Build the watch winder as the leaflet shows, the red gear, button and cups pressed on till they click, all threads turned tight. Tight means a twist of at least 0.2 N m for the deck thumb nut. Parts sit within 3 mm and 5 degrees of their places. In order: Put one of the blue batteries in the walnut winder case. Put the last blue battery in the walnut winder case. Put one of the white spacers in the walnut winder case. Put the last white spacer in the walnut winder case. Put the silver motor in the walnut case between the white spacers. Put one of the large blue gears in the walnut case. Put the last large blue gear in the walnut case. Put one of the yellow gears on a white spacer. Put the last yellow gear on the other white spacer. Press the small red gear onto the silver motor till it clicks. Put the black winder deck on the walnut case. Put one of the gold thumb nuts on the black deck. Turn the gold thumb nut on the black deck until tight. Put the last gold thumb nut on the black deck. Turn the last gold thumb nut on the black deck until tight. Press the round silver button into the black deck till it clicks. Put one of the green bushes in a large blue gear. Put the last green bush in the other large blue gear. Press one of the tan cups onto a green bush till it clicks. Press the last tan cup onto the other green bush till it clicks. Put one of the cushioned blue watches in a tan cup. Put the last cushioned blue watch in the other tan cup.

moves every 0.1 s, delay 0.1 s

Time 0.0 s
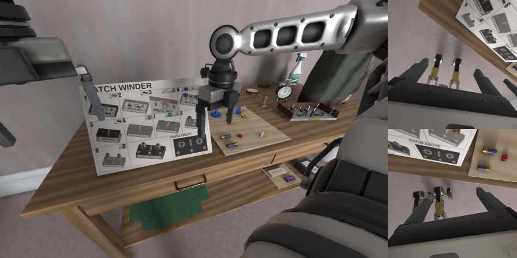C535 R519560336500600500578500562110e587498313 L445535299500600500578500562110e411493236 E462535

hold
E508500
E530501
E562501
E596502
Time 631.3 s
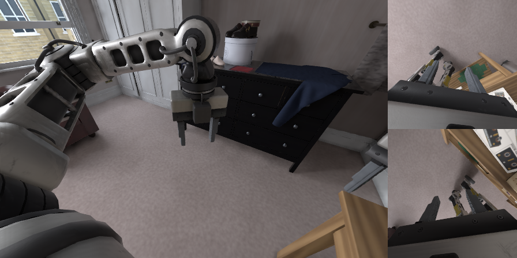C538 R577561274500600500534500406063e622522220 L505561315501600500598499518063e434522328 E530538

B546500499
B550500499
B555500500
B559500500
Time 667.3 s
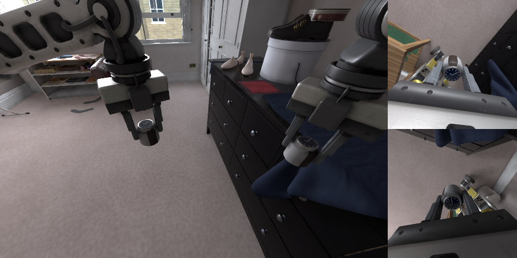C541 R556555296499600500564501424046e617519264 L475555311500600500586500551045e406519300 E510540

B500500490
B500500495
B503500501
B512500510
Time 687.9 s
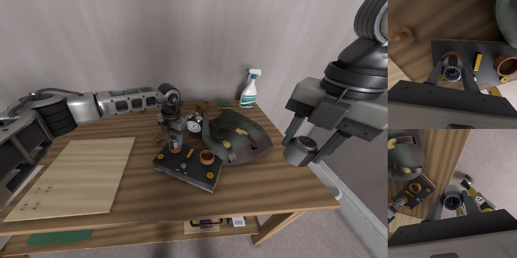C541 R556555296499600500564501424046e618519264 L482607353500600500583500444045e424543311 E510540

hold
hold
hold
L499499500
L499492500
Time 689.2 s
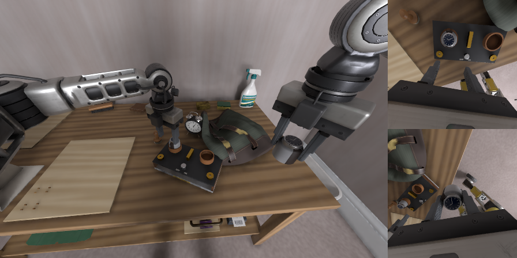C540 R551559301499600500560500420046e614520269 L479585337500600501585500447058e413534307 E510540

R468528534501511500500 L493462460499498500504
R467528534501512500500 L494462461499498500500
R466529534500512500500 L494464463499498500500
R466529534500512500500 L495473472
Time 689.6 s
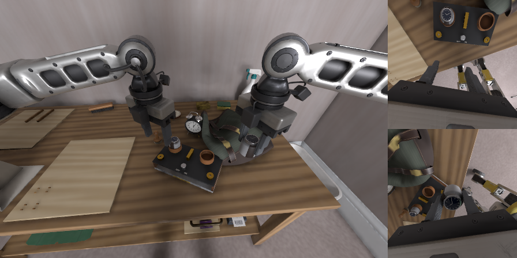C540 R538571315500600500545500411046e601524282 L476569320500600501586500449062e407527303 E510540

R467529535501512500500 L497483481
R468530534501512500500e461511518 L499492491
R469531532501512500500 L500497497e500495499
R474535527501510500500
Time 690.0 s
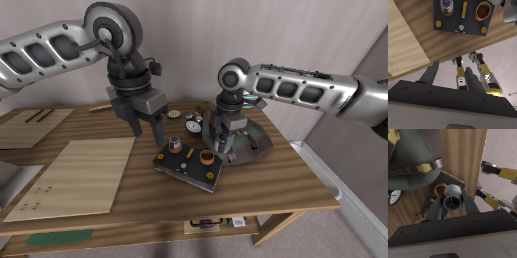C540 R523584330501600499529499404046e584530291 L475560311500600500587500450062e405524301 E510540

R482538519501506500500
R491531510
R497519503
R500509500
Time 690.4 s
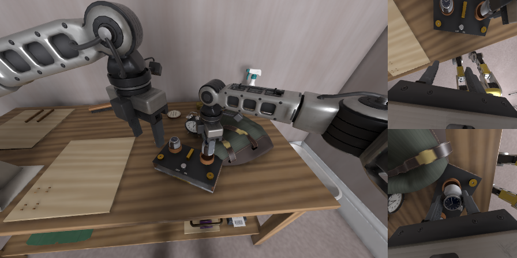C541 R515598338501600499519499402046e572537295 L475560311500600500587500450062e405523301 E510540

R500505500
R500503500
hold
hold
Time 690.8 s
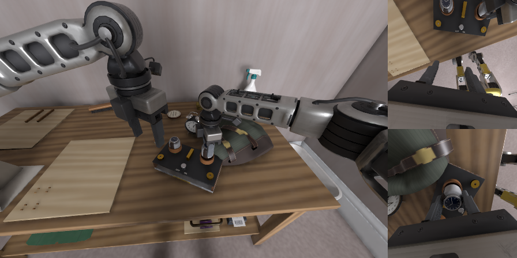C541 R515602338501600500519500402046e572539295 L475560311500600500587500450062e405523301 E510540

hold
R500503500
R500506500
R500508500
R500507500
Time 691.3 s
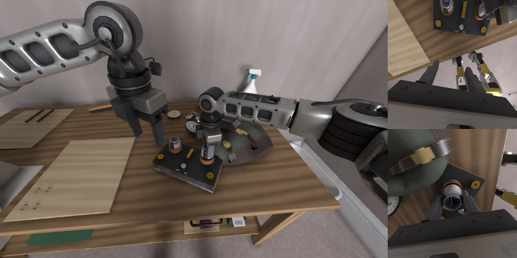C541 R515603338501600500519500402046e572540295 L475560311500600500587500450062e405523301 E510540

R500505500
hold
hold
hold
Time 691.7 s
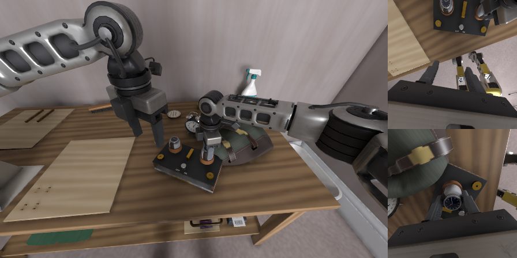C541 R515605338501600500519500402046e572541295 L475560311500600500587500450062e405523301 E510540

R499502500
R500506500
R500508500
R500508500500500500510
hold
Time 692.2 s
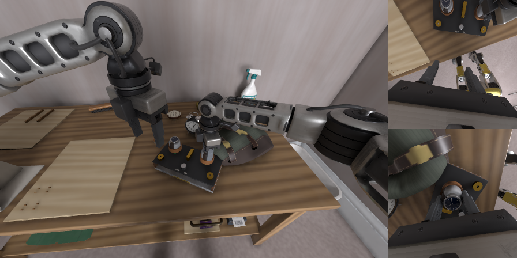C541 R515608338501600500519500402046e571542294 L475560311500600500587500450062e405523301 E510540

hold
hold
R501499500
R501493500
R500484500
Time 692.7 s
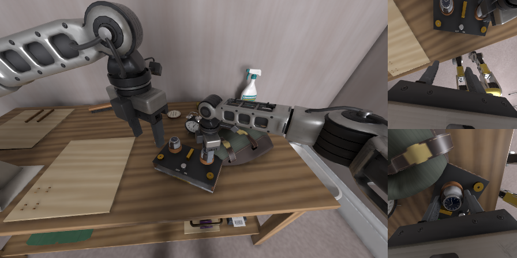C541 R515609338501600500520500402056e571543294 L475560311500600500587500450062e405523301 E510540

R500472500e503482501
R499464500
R500469500
R500480500
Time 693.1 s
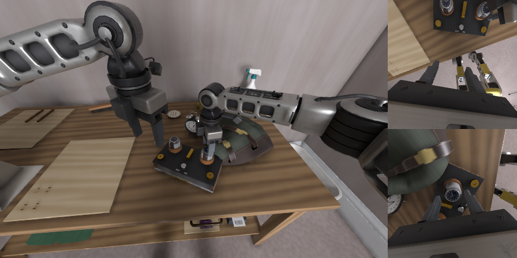C541 R515598338501600500519500402056e572536295 L475560311500600500587500450062e405523301 E510540

R500490500
R500495500
hold
R500499500
